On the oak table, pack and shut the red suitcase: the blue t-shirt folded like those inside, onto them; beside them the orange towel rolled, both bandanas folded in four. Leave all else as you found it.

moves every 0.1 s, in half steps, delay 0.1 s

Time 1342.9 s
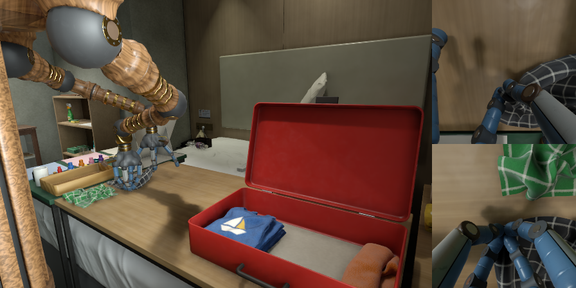C514 R391619559500600501493499600005t500487679i514500679m500512680r488501680e458517485 L415607597500600500510500400000t500511682i616500677m500494682r385500677e324492570

R500504496t500506499i493500499
Rt500502499i492500500
R500504496i492500501r501499499
Rt500504498i493500499m500496498r504499498
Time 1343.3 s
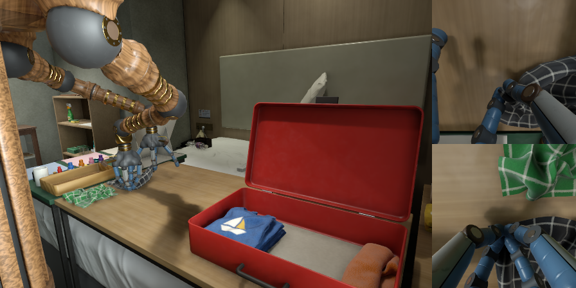C514 R390619559500600501493499600006t500488681i508500681m500514680r487501680e458517485 L415607597500600500510500400000t500511682i616500677m500494682r385500677e324492570

R502504496t500511494i489500491m500488493r513499493
Rt500518490i481499485m501480488r520500488
Rt500520488i477499481m501475484r523500484
Ri477498483r521500486
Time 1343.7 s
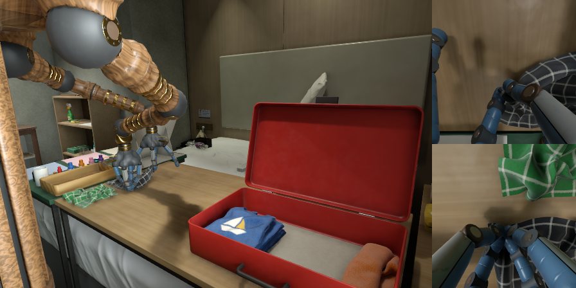C514 R391619559500600501493499600003t500490680i507502680m499513679r492501678e458517485 L415607597500600500510500400000t500511682i616500677m500494682r385500677e324492570

Rm501476485
R500502496
hold
hold
R500504496
hold
Rt500518489
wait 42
R500494496 L500490498
R502484496 L502480498
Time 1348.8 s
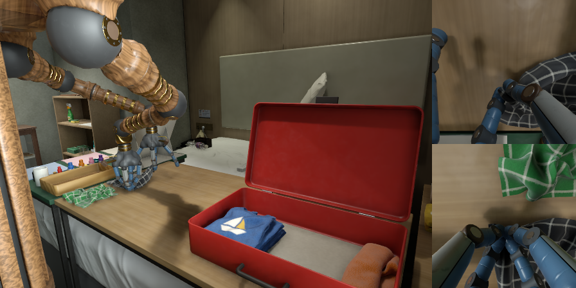C514 R391619559500600500493500600003t500490680i508502679m499513679r492501678e458517485 L415607597500600500510500400000t500511682i616500677m500493682r385500677e323492570

R502468496500500500500 L504470498
R502456496 L506460496e508480504
R502446494 L508454494500498500500e506474504
R504442492 L510450492
